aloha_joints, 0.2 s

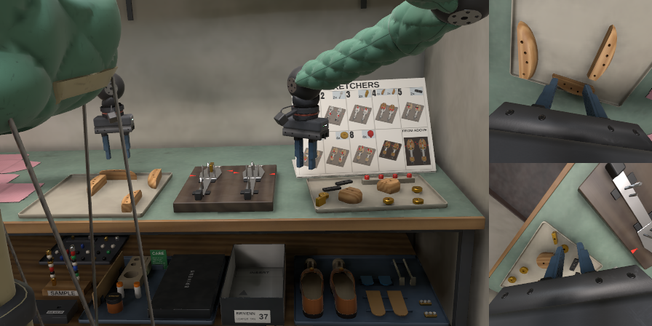R joints 65 47 -96 97 69 -68 -110, 730 -260 110, 0 0 -100, 26 96 0, 25. L joints 64 51 -96 92 71 -65 -111, 744 341 93, 0 0 -100, -39 92 0, 48. Torso joints 945. Base. Camera -509 -623 507, 88 38 -29, 38 -92 -5
[1.115, 0.892, -1.673, 1.611, 1.233, -1.126, -1.929, 0.44, 1.131, 0.823, -1.679, 1.686, 1.197, -1.181, -1.922, 0.23, 0.945, 0.000, 0.000, 0.000]

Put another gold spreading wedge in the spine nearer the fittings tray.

[1.115, 0.891, -1.673, 1.610, 1.234, -1.127, -1.930, 0.44, 1.100, 0.861, -1.692, 1.664, 1.186, -1.129, -1.896, 0.23, 0.945, 0.000, 0.000, 0.000]
